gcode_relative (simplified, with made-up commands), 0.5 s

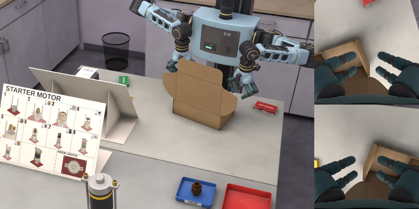R 408 -80 139, -4 5 -100, -20 98 5, 41, tips 19 -29 113, 19 29 113, -19 28 113, -19 -28 113. L 448 210 138, -5 -3 -100, 46 89 -5, 41, tips 19 29 113, 19 -28 112, -19 -29 113, -19 28 112. Base. Camera 2009 495 1124, -76 -33 -56, -42 91 3

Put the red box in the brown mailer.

T1 G91 G1 X10.3 Y-63.4 Z11.9 A1.3 B-2.9 C19.8 S41.3
T2 G91 G1 X26.8 Y56.3 Z12.5 A-2.0 B-3.0 C-19.8 S40.9
